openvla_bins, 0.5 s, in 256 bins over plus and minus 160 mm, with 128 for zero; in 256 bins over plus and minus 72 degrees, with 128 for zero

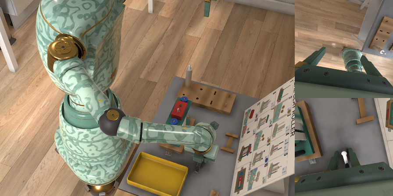R 197 219 1466, 11 45 88, 92 28 -26, 30. L 264 -387 1672, 2 66 75, -37 70 -61, 110. Base. Camera 1280, -2 -66 -75

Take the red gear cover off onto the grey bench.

115 59 74 115 125 131 124 128 128 128 128 128 128 255 128 128 128
